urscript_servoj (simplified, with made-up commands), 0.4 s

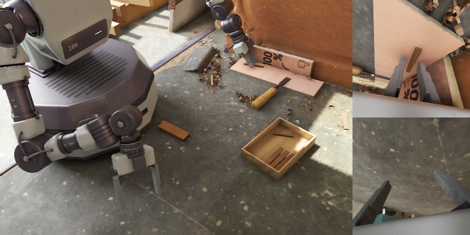R joints 20 21 -36 111 2 -110 46, 505 -215 104, 34 -34 -88, 31 92 -24, 104. L joints 18 82 -68 73 -10 2 97, 386 663 16, 49 12 -86, -23 97 0, 28. Torso joints 15. Camera 980 -510 862, -52 54 -66, 77 63 -10
right: servoj([0.3569, 0.3740, -0.6266, 1.9407, 0.0344, -1.9157, 0.7988])
right: rq_move(0)
left: servoj([0.3157, 1.4362, -1.1937, 1.2803, -0.1658, 0.0368, 1.6958])
left: rq_move(187)
set_torso([0.015])

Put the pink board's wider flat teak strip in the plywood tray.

left: servoj([0.3110, 1.4324, -1.1951, 1.2750, -0.1588, 0.0405, 1.6959])
left: rq_move(212)
